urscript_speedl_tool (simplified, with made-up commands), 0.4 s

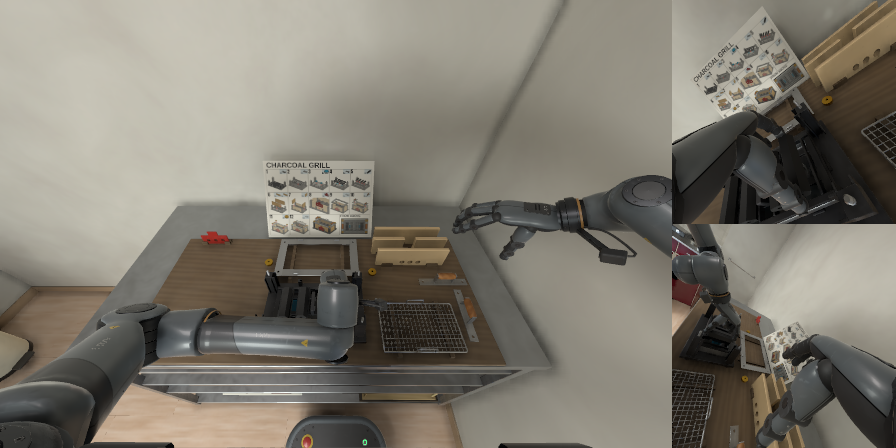R 334 391 336, -26 95 15, -82 -30 48, 96, tips 17 -13 122, 29 106 123, 6 107 125, -18 107 121. L 6 581 291, -1 100 -1, 11 -1 -99, 57, tips 16 5 124, 28 -93 125, 6 -45 64, -14 -43 56. Base. Head 0 45. Camera 693, 0 71 71, 100 0 0

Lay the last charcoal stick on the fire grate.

right: speedl(in_tool([0.000, 0.000, 0.000, 0.00, 0.00, 0.00]), a=5)
right: rq_move(0)
right: set_thumb([0.000, 0.000, 0.000])
right: set_index([0.000, 0.000, 0.000])
right: set_middle([0.000, 0.000, 0.000])
right: set_ring([0.000, 0.000, 0.000])
left: speedl(in_tool([0.005, -0.004, 0.019, 0.01, 0.04, -0.02]), a=5)
left: rq_move(142)
left: set_thumb([0.000, 0.000, 0.000])
left: set_index([0.000, 0.000, 0.000])
left: set_middle([0.000, 0.000, 0.000])
left: set_ring([0.000, 0.000, 0.000])
set_base([0.000, 0.000, 0.000])
set_head([0.00, 0.00])
